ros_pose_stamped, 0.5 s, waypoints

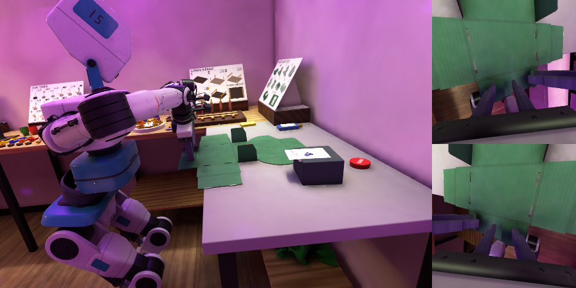R 382 -50 861, 0 42 -91, -1 -91 -42, 44. L 383 63 862, -1 -42 -91, -1 -91 42, 44. Base. Camera 466 -877 1170, 2 95 -32, 99 -5 -10
right_pose: {position: {x: 0.3818, y: -0.0498, z: 0.8606}, orientation: {x: -0.977, y: 0.005, z: 0.001, w: 0.215}}
right_gripper: {position: 0.0440}
left_pose: {position: {x: 0.3831, y: 0.0632, z: 0.8623}, orientation: {x: 0.976, y: -0.005, z: -0.003, w: 0.216}}
left_gripper: {position: 0.0440}
base: {forward: 0.0000, left: 0.0000, turn_left: 0.000}

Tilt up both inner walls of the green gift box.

right_pose: {position: {x: 0.3826, y: -0.1101, z: 0.8996}, orientation: {x: -0.993, y: 0.005, z: 0.000, w: 0.115}}
right_gripper: {position: 0.0842}
left_pose: {position: {x: 0.3853, y: 0.1242, z: 0.9003}, orientation: {x: 0.993, y: -0.003, z: -0.003, w: 0.119}}
left_gripper: {position: 0.0841}
